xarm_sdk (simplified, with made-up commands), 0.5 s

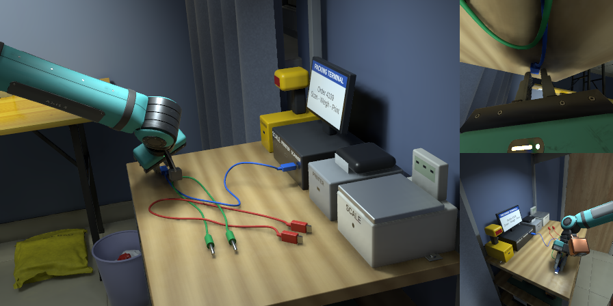R 630 186 843, 5 72 -69, -91 -26 -33, 19. Camera 500 -1044 1338, 22 90 -37, 96 -27 -9
arm.set_servo_cartesian([629.7, 186.2, 843.3, -154.3, 39.6, -56.7])
arm.set_gripper_position(145)

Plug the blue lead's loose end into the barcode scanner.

arm.set_servo_cartesian([636.1, 187.1, 838.1, -178.1, 42.4, -73.0])
